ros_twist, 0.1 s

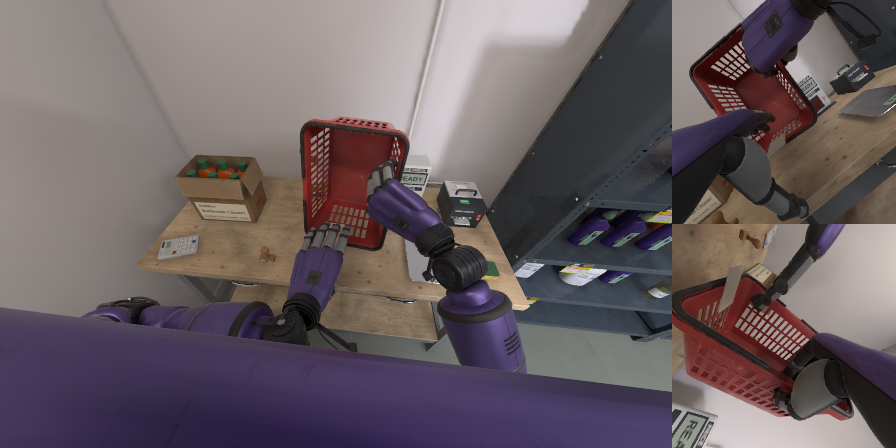R 719 -97 1235, 100 -6 -3, 7 98 19, 0, tips 26 67 217, 36 90 218, 7 93 219, -22 97 212, -49 100 191. L 515 62 994, 50 -6 -86, -85 11 -51, 168, tips 26 -6 218, 44 -238 184, 7 -238 203, -28 -239 184, -63 -209 157. Camera 116 9 1671, 68 8 -73, 11 -99 0

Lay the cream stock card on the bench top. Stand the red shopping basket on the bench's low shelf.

right_twist: {linear: {x: 0.001, y: 0.000, z: 0.000}, angular: {x: 0.00, y: 0.00, z: 0.00}}
right_gripper: {position: 0.000}
right_thumb: {thumb_x: 0.000, thumb_y: 0.000, thumb_z: 0.000}
right_index: {index_x: 0.000, index_y: 0.000, index_z: 0.000}
right_middle: {middle_x: 0.000, middle_y: 0.000, middle_z: 0.000}
right_ring: {ring_x: 0.000, ring_y: 0.000, ring_z: 0.000}
right_little: {little_x: 0.000, little_y: 0.000, little_z: 0.000}
left_twist: {linear: {x: 0.023, y: 0.007, z: 0.007}, angular: {x: -0.02, y: -0.22, z: 0.00}}
left_gripper: {position: 0.168}
left_thumb: {thumb_x: 0.000, thumb_y: 0.025, thumb_z: 0.000}
left_index: {index_x: -0.035, index_y: 0.375, index_z: 0.175}
left_middle: {middle_x: 0.000, middle_y: 0.335, middle_z: 0.080}
left_ring: {ring_x: 0.030, ring_y: 0.335, ring_z: 0.140}
left_little: {little_x: 0.070, little_y: 0.185, little_z: 0.135}
